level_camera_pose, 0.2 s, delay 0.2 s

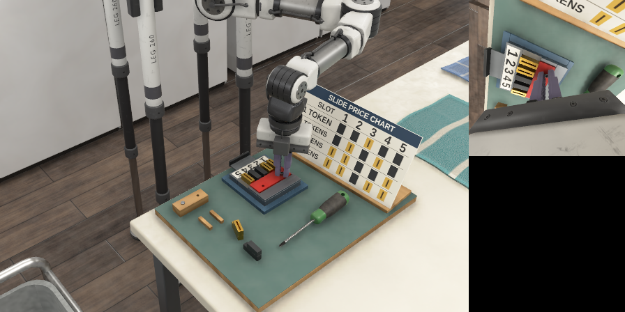R 106 853 1003, 1 100 1, 97 -1 -23, 8. Camera 915, 0 63 78, 100 0 0
R526713501501600501597499477008

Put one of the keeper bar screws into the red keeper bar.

R526713501501600501598499478023
